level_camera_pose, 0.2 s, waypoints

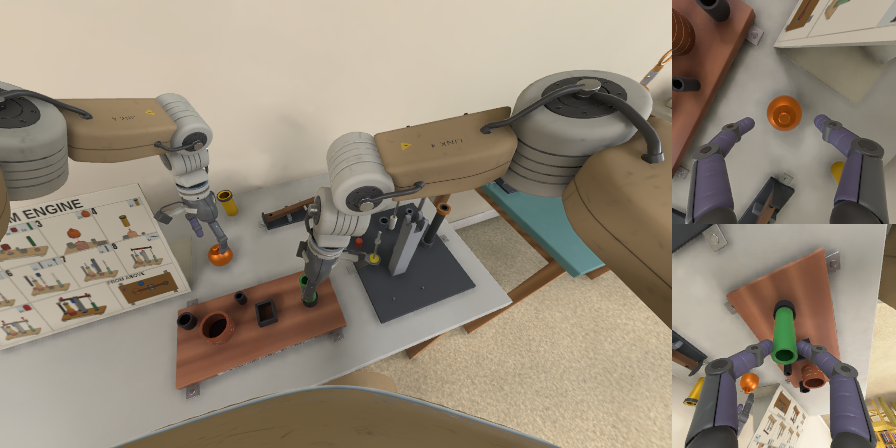R -59 486 228, -28 96 1, -8 -1 -100, 23, tips 0 -20 145, 0 20 146. L -315 518 353, -12 98 -17, -82 0 57, 70, tips 0 44 146, 0 -43 147. Base. Head 0 52. Camera 1386, 0 79 62, 100 0 0
R485622307472596501492499400023t500500500i500500500 L421630338488598483418500557070t500500500i500500500 B500500500 E500500

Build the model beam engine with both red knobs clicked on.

R485622307472596501492499400008t500510497i500484494 L421630338488598483418500557071 E499500
